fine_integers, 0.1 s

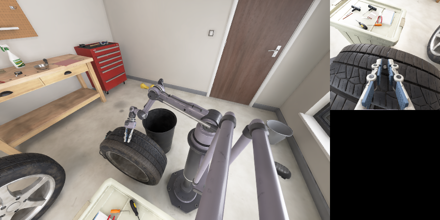R 516 75 673, -15 71 -69, 95 29 9, 14. Camera 36 403 1396, 33 -69 -64, -90 -43 0
51597,7503,67265,-14184,-19958,-7157,1415

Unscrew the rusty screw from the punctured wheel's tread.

51733,7679,66265,-14269,-20115,-7075,728
